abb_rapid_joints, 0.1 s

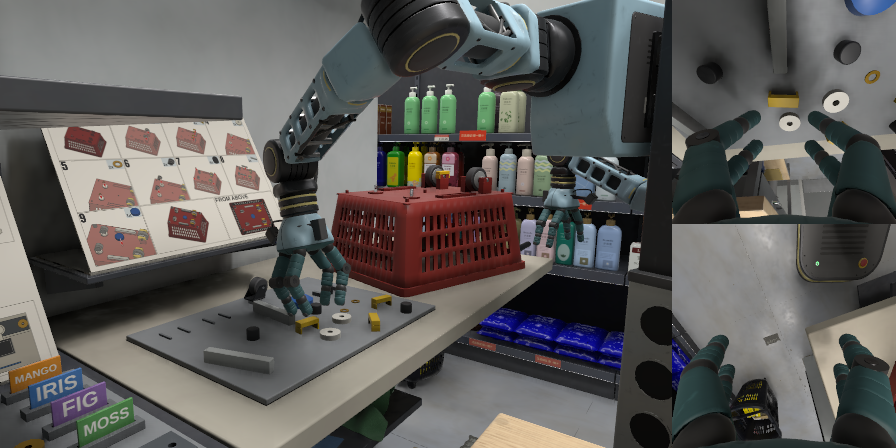R joints -11 15 7 126 18 -115 -87, 333 -301 47, 0 0 -100, 0 100 0, 112, tips 19 -66 131, 19 66 131, -19 66 131, -19 -66 131. L joints 82 114 -114 113 -97 74 -79, 191 507 60, -25 -5 -97, 19 -98 0, 48, tips 18 32 131, 19 -32 131, -19 -32 131, -19 32 131. Torso joints 741. Base. Camera -444 859 303, 84 -52 -17, -52 -85 0
T_ROB_R: MoveAbsJ [-11.4,14.9,7.1,125.6,17.6,-114.6,-86.6], vmax, fine, tool0;
T_ROB_R: g_MoveTo 111.7;
T_ROB_R: Set_thumb [18.6,-65.8,131.2];
T_ROB_R: Set_index [18.6,65.7,131.2];
T_ROB_R: Set_middle [-18.6,65.7,131.2];
T_ROB_R: Set_ring [-18.6,-65.7,131.2];
T_ROB_L: MoveAbsJ [82.3,113.6,-114.3,113.3,-97.0,74.4,-78.7], vmax, fine, tool0;
T_ROB_L: g_MoveTo 48.2;
T_ROB_L: Set_thumb [18.3,32.5,130.8];
T_ROB_L: Set_index [18.6,-32.0,130.7];
T_ROB_L: Set_middle [-18.6,-32.0,130.7];
T_ROB_L: Set_ring [-18.6,31.9,130.7];
Set_torso [741.2];
Set_base [0.0,0.0,0.0];

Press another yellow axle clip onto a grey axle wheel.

T_ROB_L: MoveAbsJ [81.4,110.9,-117.4,110.9,-97.3,70.0,-78.3], vmax, fine, tool0;
T_ROB_L: g_MoveTo 49.0;
T_ROB_L: Set_thumb [18.5,31.8,131.0];
T_ROB_L: Set_index [18.6,-32.8,131.0];
T_ROB_L: Set_middle [-18.6,-32.2,130.6];
T_ROB_L: Set_ring [-18.6,31.4,130.7];
Set_base [0.0,0.3,0.0];
